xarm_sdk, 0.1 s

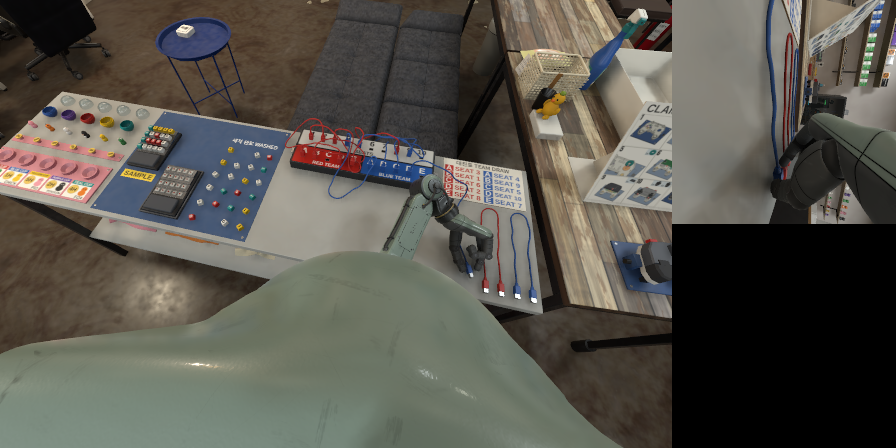R 429 -304 15, -76 -27 -59, 29 -95 5, 11, tips 19 35 148, 21 77 150, 8 52 89, -13 48 79. Base. Camera 93 15 758, 45 10 -88, 23 -97 0
arm.set_servo_cartesian([429.2, -303.7, 15.3, 174.9, 53.7, 13.0])
arm.set_gripper_position(79)
arm.move_thumb(18.6, 35.0, 148.4)
arm.move_index(20.5, 77.4, 150.3)
arm.move_middle(8.0, 52.3, 89.0)
arm.move_ring(-13.4, 48.0, 79.4)
base.move(0.0, 0.0, 0.0)

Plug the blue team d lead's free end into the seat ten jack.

arm.set_servo_cartesian([428.9, -303.9, 15.1, 174.9, 53.5, 13.1])
arm.set_gripper_position(62)
arm.move_thumb(19.6, 37.5, 148.4)
arm.move_index(21.0, 73.4, 150.3)
arm.move_middle(8.0, 51.6, 88.6)
arm.move_ring(-13.4, 48.0, 79.5)
